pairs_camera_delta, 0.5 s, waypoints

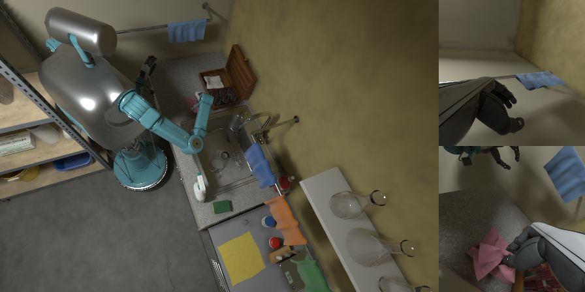R -130 -279 1405, -8 34 94, -28 -91 31, 0, tips 14 39 125, 22 51 126, 4 48 125. L -410 -532 1365, 41 -75 51, -20 48 86, 33, tips 15 -23 124, 21 -71 125, 4 -71 125. Base. Camera 1278, 15 -39 -91

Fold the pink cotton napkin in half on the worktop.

R: position x=-9 y=-23 z=+13 rotation rx=-10.3 ry=+3.7 rz=-3.1 thumb thumb_x=+4 thumb_y=+26 thumb_z=-11 index index_x=-4 index_y=-19 index_z=-8 middle middle_x=+1 middle_y=-6 middle_z=-3 | L: position x=+0 y=+0 z=+0 grip=+1 thumb thumb_x=+0 thumb_y=+0 thumb_z=+0 index index_x=+0 index_y=+0 index_z=+0 middle middle_x=+0 middle_y=+0 middle_z=+0 | base forward=+0 left=+0 turn_left=+0.0
